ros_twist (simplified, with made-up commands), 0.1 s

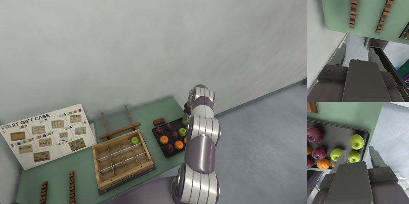R 477 -512 91, 1 0 -100, 36 -93 1, 68. L 243 406 169, -1 0 -100, 0 -100 0, 70. Base. Camera 16 -33 886, 63 -28 -72, -40 -92 0

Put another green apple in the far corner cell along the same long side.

right_twist: {linear: {x: 0.001, y: -0.001, z: -0.098}, angular: {x: 0.00, y: 0.00, z: 0.00}}
right_gripper: {position: 0.068}
left_twist: {linear: {x: 0.000, y: 0.000, z: 0.000}, angular: {x: 0.00, y: 0.00, z: 0.00}}
left_gripper: {position: 0.070}
cmd_vel: {linear: {x: 0.000, y: 0.000}, angular: {z: 0.00}}
